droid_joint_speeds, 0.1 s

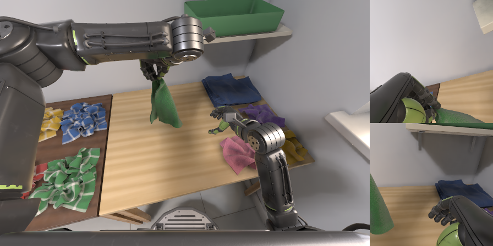R joints 7 13 -11 136 16 -81 47, 441 -109 955, 26 53 -81, 96 -23 15, 60, tips 15 10 124, 21 84 125, 4 85 126, -13 85 122, -27 86 109. L joints 105 15 -93 97 58 -115 113, 529 87 1106, 19 18 -97, -72 -64 -26, 0, tips 11 -44 123, 23 -51 126, 3 -50 125, -13 -47 122, -27 -49 109. Torso joints 431. Base. Head 0 52. Camera 98 -1 1393, 62 0 -79, 0 -100 0

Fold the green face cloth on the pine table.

[0.00, 0.00, 0.00, 0.00, 0.00, 0.00, 0.00, 0.38, 0.000, 0.000, 0.000, 0.000, 0.000, 0.000, 0.000, 0.000, 0.000, 0.000, 0.000, 0.000, 0.000, 0.000, 0.000, 0.00, 0.00, 0.00, 0.00, 0.00, 0.00, 0.00, 1.00, 0.000, 0.000, 0.000, 0.000, 0.000, 0.000, 0.000, 0.000, 0.000, 0.000, 0.000, 0.000, 0.000, 0.000, 0.000, 0.000, 0.000, 0.000, 0.00, 0.00, 0.00]
